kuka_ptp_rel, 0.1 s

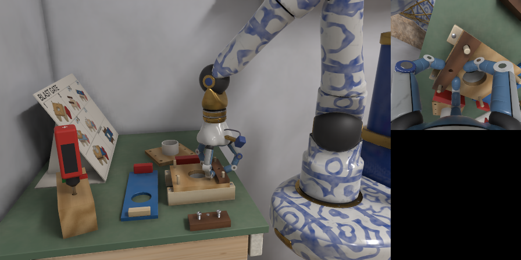R joints -43 12 -79 136 17 44 -34, 309 -151 887, -1 0 -100, 97 -26 -1, 35, tips 0 -30 133, 20 12 131, -20 12 131. Torso joints 462. Base. Camera 640 493 1248, -37 -87 -31, -92 40 -1

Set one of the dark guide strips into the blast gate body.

PTP_REL {A1 -2.33, A2 -0.95, A3 -2.14, A4 -0.28, A5 -1.43, A6 0.66, A7 1.32}
GRIP(40.3)
SET_index({index_x 1.9, index_y 0.8, index_z 0.2})
SET_middle({middle_x -1.9, middle_y 1.3, middle_z 0.2})
